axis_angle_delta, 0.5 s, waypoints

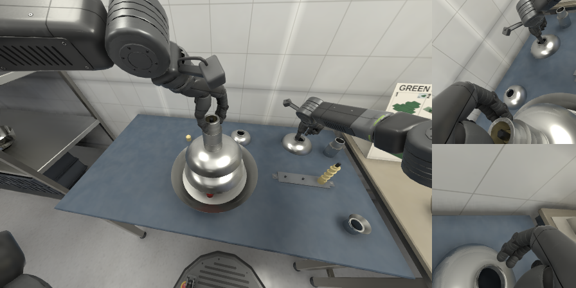R 714 -294 67, 2 0 -100, 71 -70 1, 49, tips 15 15 125, 24 78 125, 6 79 125, -10 40 66, -22 39 59. L 433 81 325, 0 0 -100, -87 49 0, 34, tips 15 -22 124, 23 -70 126, 6 -71 125, -10 -43 56, -22 -41 51. Base. Head 10 39. Camera 149 15 559, 66 14 -73, 17 -98 -3

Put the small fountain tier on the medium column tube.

right position: 0.2 -0.1 -1.8; rotation: -0.99 -0.05 0.10 0.5; gripper: 4.9; thumb: 0.0 0.0 0.0; ring: 0.0 0.0 0.0; little: 0.0 0.0 -0.1
left position: 0.0 0.0 -0.2; rotation: 0.53 0.85 -0.06 0.2; gripper: 1.9; thumb: 0.1 -2.1 -0.5; index: -0.1 1.1 -0.2; middle: 0.0 1.2 -0.4; ring: 0.0 0.1 0.0; little: 0.0 0.0 0.0
base: 0.0 0.0 0.0
